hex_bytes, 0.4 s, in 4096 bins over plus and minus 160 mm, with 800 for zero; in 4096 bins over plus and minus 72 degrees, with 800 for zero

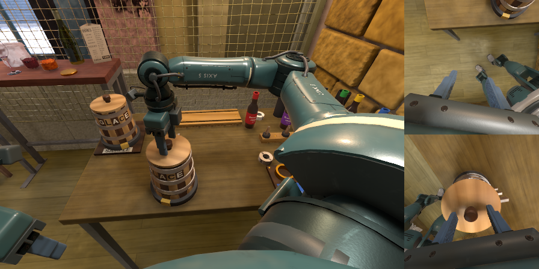R -97 354 370, 1 100 0, 20 0 98, 60. L -263 324 100, 3 99 11, 98 -1 -22, 60. Base. Head -43 41. Camera 1425, 0 66 75, 100 0 0

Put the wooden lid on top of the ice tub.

7F47F74A180080080073E800800800800800800755800800800800800
